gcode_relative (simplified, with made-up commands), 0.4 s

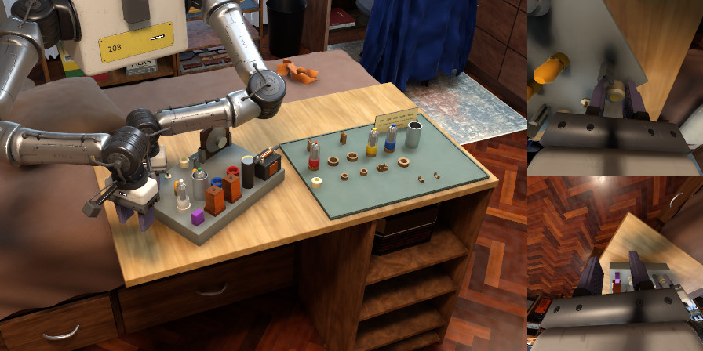R 579 -235 978, 0 0 -100, -87 -49 0, 42. L 329 -105 842, 0 0 -100, -47 -88 0, 27. Base. Camera 1488 -525 1829, -65 43 -62, 55 84 1

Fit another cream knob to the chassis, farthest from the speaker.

T2 G91 G1 X0.2 Y-0.1 Z7.2 A0.2 B0.3 C-0.1 S41.8
